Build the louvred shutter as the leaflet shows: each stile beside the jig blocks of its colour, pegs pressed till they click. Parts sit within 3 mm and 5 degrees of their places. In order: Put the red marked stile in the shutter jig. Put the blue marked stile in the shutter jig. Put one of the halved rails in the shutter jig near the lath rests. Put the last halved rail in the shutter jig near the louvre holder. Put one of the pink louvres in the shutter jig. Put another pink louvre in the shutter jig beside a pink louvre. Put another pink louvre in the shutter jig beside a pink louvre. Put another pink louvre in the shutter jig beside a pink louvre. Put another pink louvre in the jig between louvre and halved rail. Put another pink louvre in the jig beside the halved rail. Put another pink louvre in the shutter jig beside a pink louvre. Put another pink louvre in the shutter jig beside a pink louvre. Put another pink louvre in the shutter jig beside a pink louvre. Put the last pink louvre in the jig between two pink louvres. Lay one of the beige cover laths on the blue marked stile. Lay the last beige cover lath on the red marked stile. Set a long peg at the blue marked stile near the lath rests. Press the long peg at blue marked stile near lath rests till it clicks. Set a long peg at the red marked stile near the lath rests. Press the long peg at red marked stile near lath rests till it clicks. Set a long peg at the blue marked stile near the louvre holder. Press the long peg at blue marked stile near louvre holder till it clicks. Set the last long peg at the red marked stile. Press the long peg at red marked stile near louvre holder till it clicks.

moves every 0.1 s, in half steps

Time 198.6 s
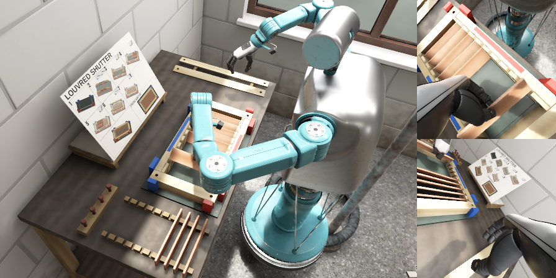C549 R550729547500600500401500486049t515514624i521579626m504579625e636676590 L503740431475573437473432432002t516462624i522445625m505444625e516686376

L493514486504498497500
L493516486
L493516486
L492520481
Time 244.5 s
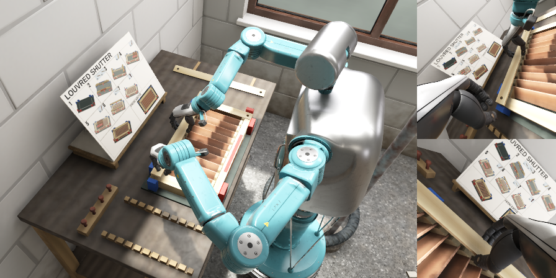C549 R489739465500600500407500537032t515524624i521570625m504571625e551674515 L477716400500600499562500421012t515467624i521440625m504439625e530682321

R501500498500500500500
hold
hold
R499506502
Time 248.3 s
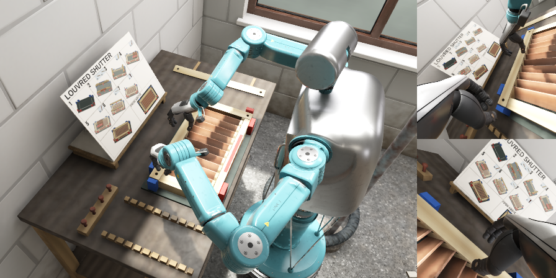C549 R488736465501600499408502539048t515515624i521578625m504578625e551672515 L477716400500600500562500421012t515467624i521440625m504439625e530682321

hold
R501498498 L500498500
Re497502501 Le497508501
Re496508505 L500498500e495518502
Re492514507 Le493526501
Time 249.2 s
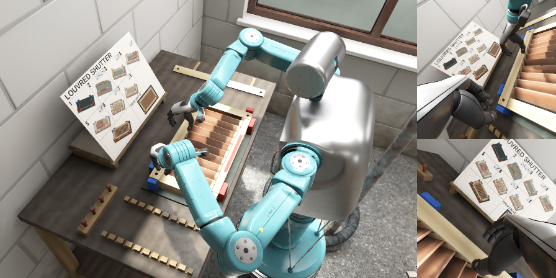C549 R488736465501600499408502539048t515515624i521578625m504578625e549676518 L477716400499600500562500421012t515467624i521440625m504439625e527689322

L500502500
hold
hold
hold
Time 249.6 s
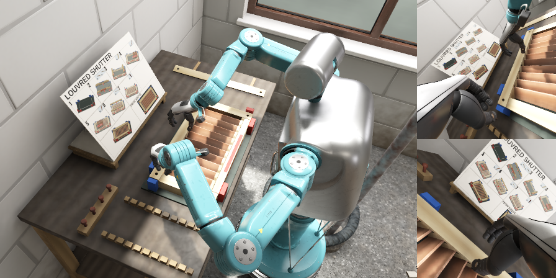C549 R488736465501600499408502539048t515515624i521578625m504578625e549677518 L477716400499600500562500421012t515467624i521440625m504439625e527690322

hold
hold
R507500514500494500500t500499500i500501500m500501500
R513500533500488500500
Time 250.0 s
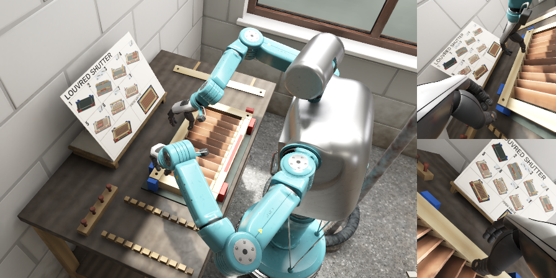C549 R489736467502600499407502536049t515515624i521579625m504579625e549677519 L477716400500600500562500421012t515467624i521440625m504439625e527690322

R525502565500476500500
R537502590500464500500
R545504610500456500500
R549504616500454500500e601506623
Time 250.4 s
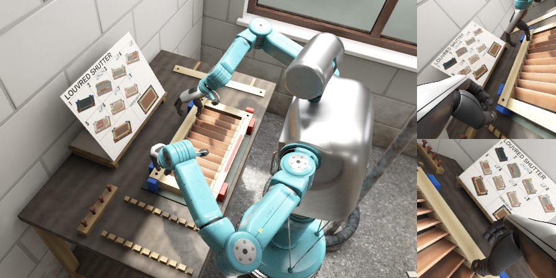C549 R497737486501600500401501511050t515514624i521579625m504579625e561678539 L477716400500600500562500421012t515467624i521440625m504439625e527690322

R550504619500454500500e613506611
R551504621500452500500
R551508621500452500500
R551510621501452498500
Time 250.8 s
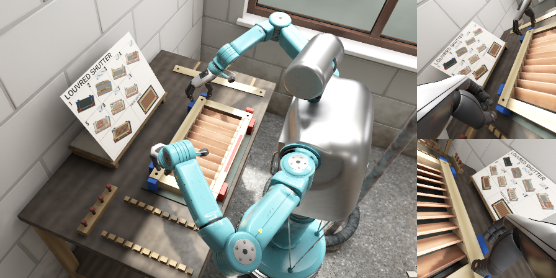C549 R507738511500600500403500477050t515514624i521579625m504579625e585681560 L477716400500600500562500421012t515467624i521440625m504439625e527691322

R549510621501452498500
R548510622500452500500
R550512623500452500500
R551514621502452501500e560518513
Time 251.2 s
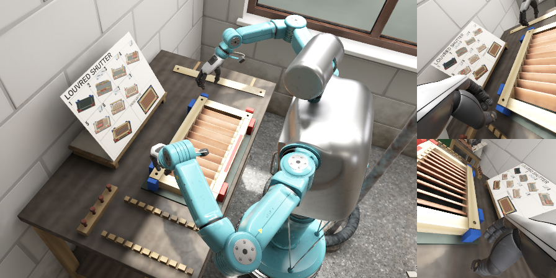C549 R516740533500600500413500450050t515514624i521579625m504579625e604687567 L477716400500600500562500421012t515467624i521440625m504439625e527691322

R550516619502450501500
R550516619500450500500
R550516619501452498500
R548516618501452498500
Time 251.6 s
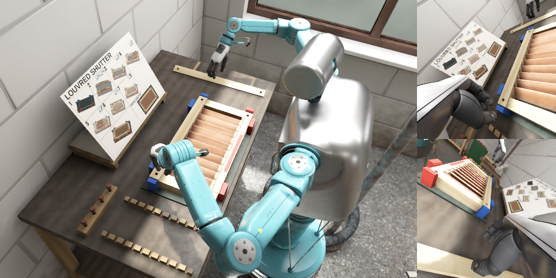C549 R528743561499600500438499421050t515514624i521579625m504579625e610690568 L477716400500600500562500421012t515467624i521440625m504439625e527691322

R546518613503454499500
R541518601503458499500e453504491
R531514574501468498500
R519506544501478498500
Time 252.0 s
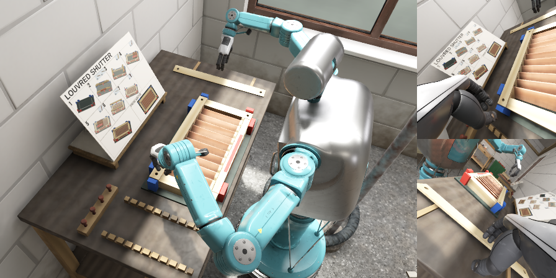C549 R535746579499600499460498408050t515514624i521579625m504579625e602692567 L477716400500600499562500421012t515467624i521440625m504439625e527691322

R508506519
R502502505
hold
hold
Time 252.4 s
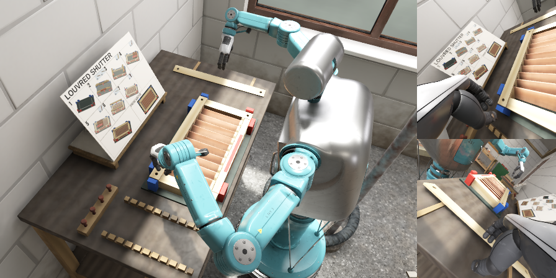C549 R536746581500600500463500407050t515514624i521579625m504579625e599693566 L477716400500600500562500421012t515467624i521440625m504439625e527691322

hold
R493500486
R486500469
R476502442501498498500
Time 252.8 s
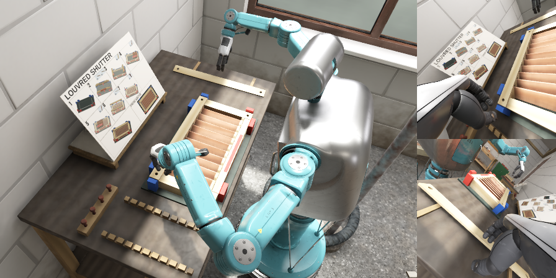C549 R535746578500600500463500407050t515514624i521579625m504579625e600693566 L477716400500600500562500421012t515467624i521440625m504439625e527691322

R472502425
R474500433
R482498454
R491500478e498494499
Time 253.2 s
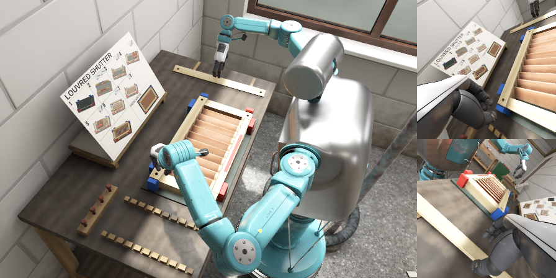C549 R530746564501600501464501407050t515514624i521579625m504579625e601693567 L477716400500600499562500421012t515467624i521440625m504439625e527691322

hold
hold
hold
hold
R501510498
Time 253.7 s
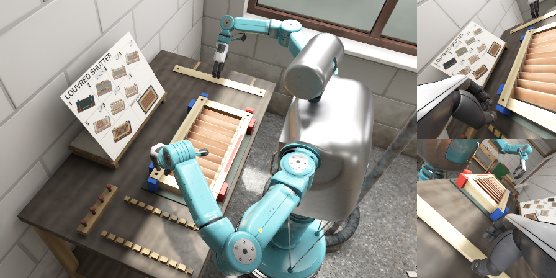C549 R529746564501600500464500407050t515514624i521579625m504579625e601692566 L477716400500600499562500421012t515467624i521440625m504439625e527690322

R501524498
R501540498500498500500
R499548497t500503500i500497500m500498500
R501544498t500509500i500492500m500492500
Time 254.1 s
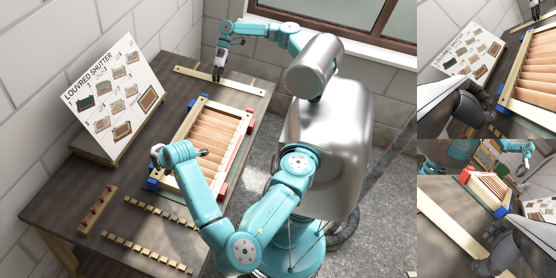C549 R530754564501600500465500406049t515514624i521579625m504579625e600695566 L477716400500600499562500421012t515467624i521440625m504439625e527690322

R501530498t500512500i500488500m500488500
R500514500t500504500i500498500m500499500
R500506500t501514497i499492498m500497499
Rt501509498i499495499
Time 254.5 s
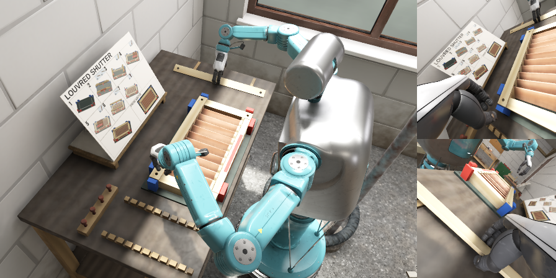C549 R530758564501600500465500406033t515524624i521571625m504573625e600697566 L477716400500600500562500421012t515467624i521440625m504439625e527690322

R500500500i500494499m500496499
Rt500505499i500495499m500496499
Rt500505499i500495499
R500496500t500506499i500495499m500497500
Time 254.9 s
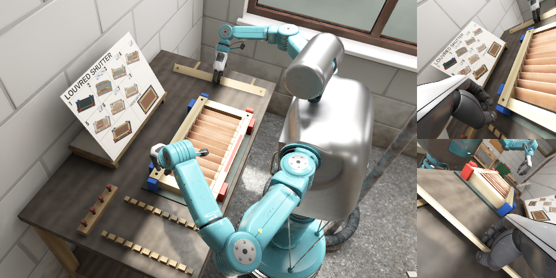C549 R530758564501600500465500406018t516533622i521564624m504568624e600697566 L477716400500600500562500421012t515467624i521440625m504439625e527690322

R500482500t500506499i500495499m500497500
R501464498t500506499i500495499m500496500
R501436485500494500500t501507498i500495499m500496500
R502420468500488500500t501507498i500494499m500496500e507466503
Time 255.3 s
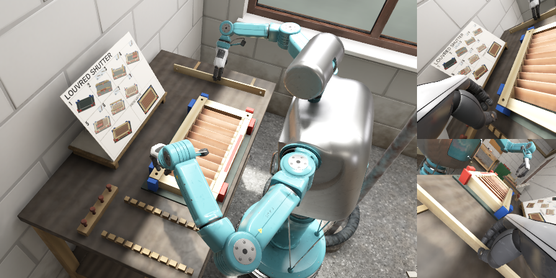C549 R530753563501600500465500406009t516538621i521560623m504564624e601694566 L477716400500600499562500421012t515467624i521440625m504439625e527690322

R505432429500472500500t500501500i500499500m500499500e502468501
R508456395498460499500t498485504i500510503m500504502e490480498
R508478375498454499500e478490494
R505492414498468499500t499487503m500504501
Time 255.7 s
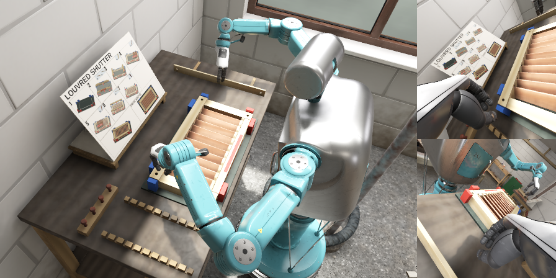C549 R531740547500600500486500401013t516535623i521562624m504564625e600689566 L477716400500600500562500421012t515467624i521440625m504439625e527690322

hold
R499500497
hold
R500500500500500500500
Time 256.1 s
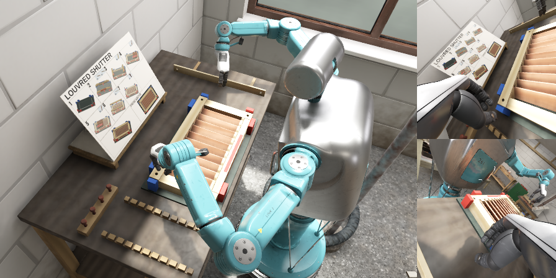C549 R531740539501600500496500400025t515527624i521567626m504567625e598689566 L477716400500600500562500421012t515467624i521440625m504439625e527690322

hold
hold
R499502515500506500500t500497500i500503500m500503500
R499506530500512500500t500491500i500509500m500509500
R498510550500516500500t500488500i500512500m500512500
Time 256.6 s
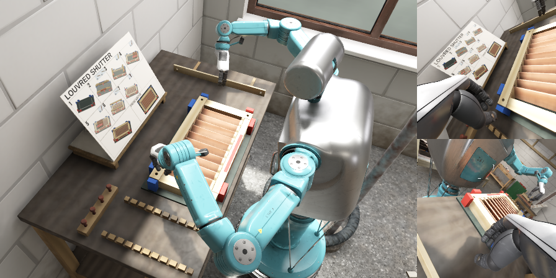C549 R531740542501600500492500400031t515524624i521570626m504570625e599690566 L477716400500600500562500421012t515467624i521440625m504439625e527690322

R498512561500520500500
R498514565500524500500
R500514566502524501500
R498516565502522501500
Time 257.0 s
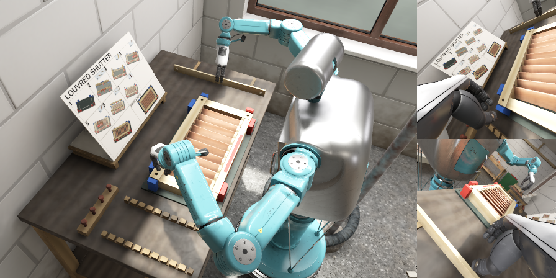C549 R531743553501600500478500402049t515515624i521579626m504579625e601691567 L477716400500600500562500421012t515467624i521440625m504439625e527690322

R498518561502522501500
R499528544500516500500
R501534527500508500500e501506498
R500536513
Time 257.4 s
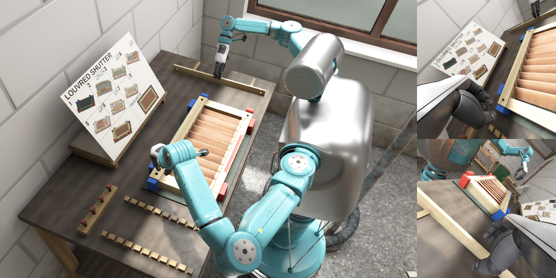C549 R531748565500600500466500406050t515515624i521579626m504579625e601693566 L477716400500600499562500421012t515467624i521440625m504439625e527690322

R500530509502502501500
R504520511
R506508516
R507502519
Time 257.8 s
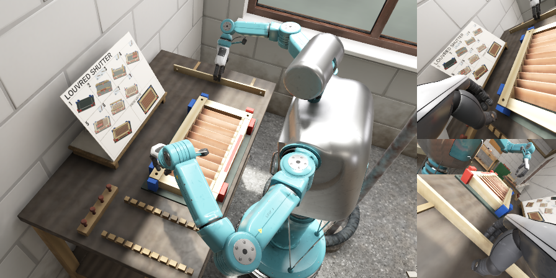C549 R531753567500600500465500406050t515515624i521579626m504579625e601695566 L477716400500600500562500421012t515467624i521440625m504439625e527691322

R507502519
R508500517
R507498514
R503492508
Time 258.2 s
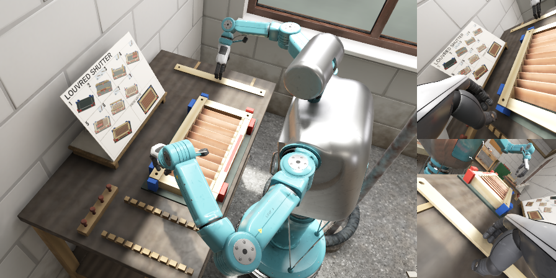C549 R533753571500600500465500406050t515515624i521579626m504579625e601695566 L477716400500600500562500421012t515467624i521440625m504439625e527691322

R498484499
R494476488
R492472481
R492476481
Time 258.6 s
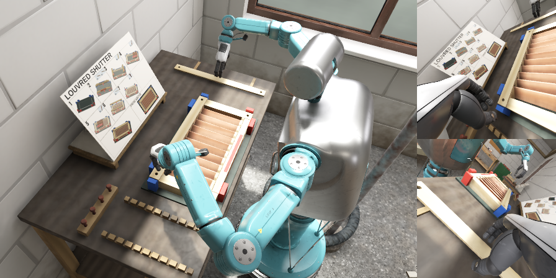C549 R532748569500600500465500406050t515515624i521579626m504579625e601693567 L477716400500600500562500421012t515467624i521440625m504439625e527691322

R492482483
hold
R499496497
hold
hold
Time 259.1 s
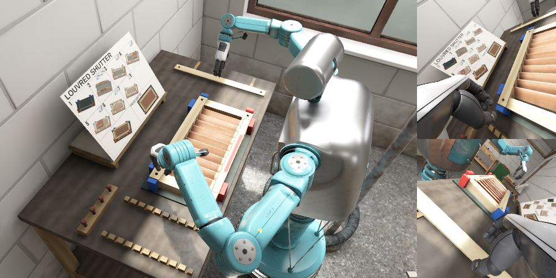C549 R531746567500600500465500406050t515515624i521579626m504579625e601693567 L477716400500600500562500421012t515467624i521440625m504439625e527691322

hold
hold
R501500498
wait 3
R499514497
R498528495500502500500
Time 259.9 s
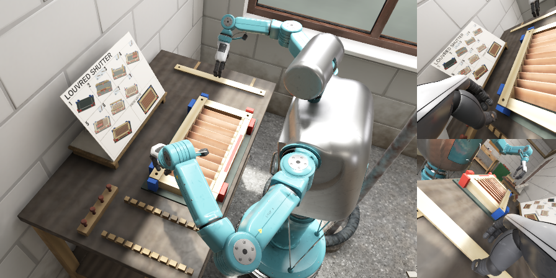C549 R531748566500600500465500406050t515515624i521579626m504579625e602693567 L477716400500600500562500421012t515467624i521440625m504439625e527691322

R497542492500504500500e500510500
R497548492500504500500e498510499
R498540495
R498528499t500504500i500497500m500497500
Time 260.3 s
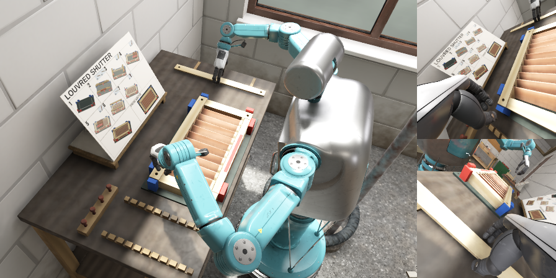C549 R530756565500600500463500407050t515515624i521579626m504579625e601695566 L477716400500600500562500421012t515467624i521440625m504439625e527690322

R500516504t500510500i500491500m500492500
R501506507t500512500i500488500m500488500
R504500506t501510498i500494499m500497499
Rt502523493i500486496m500494497
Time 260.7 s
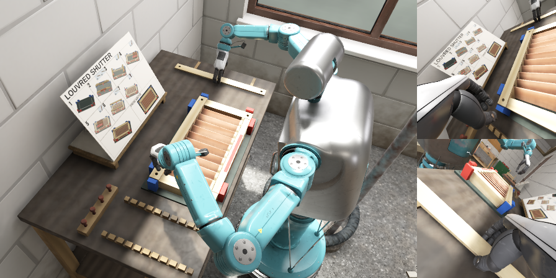C549 R531758566500600500463500407035t515523624i521572626m504572625e601696566 L477716400500600500562500421012t515467624i521440625m504439625e527690322

Rt504538485i499478492m500490496
Rt504539484i499474491m500487496
Ri499473491m501485496
R500490500
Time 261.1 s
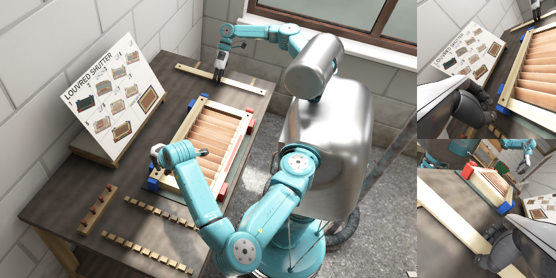C549 R531758566500600500463500407032t515525624i521572625m504572625e601696566 L477716400500600500562500421012t515467624i521440625m504439625e527690322

R500476500
R500458482500494500500t504536486i499475492m500487496
R502446450500482500500t504534487i499477493m500488496
R503444415500468500500t503532488i499479493m500489496
